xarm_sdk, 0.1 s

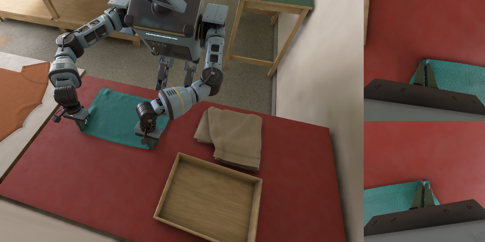R 682 -262 17, 22 0 -98, 1 -100 0, 4. L 675 98 17, 21 1 -98, 0 -100 -1, 4. Base. Camera 992 348 833, -50 -15 -85, -28 96 0
right.set_servo_cartesian([682.5, -262.3, 16.8, -180.0, -12.4, 0.9])
right.set_gripper_position(32)
left.set_servo_cartesian([675.2, 98.3, 16.9, -179.6, -12.1, 0.1])
left.set_gripper_position(31)
base.move(0.0, 0.0, 0.0)

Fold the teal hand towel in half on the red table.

right.set_servo_cartesian([680.4, -261.5, 17.8, -179.8, -12.3, 0.9])
right.set_gripper_position(0)
left.set_servo_cartesian([674.3, 97.7, 18.9, -180.0, -12.4, 0.1])
left.set_gripper_position(0)
base.move(0.0, -0.1, 0.0)
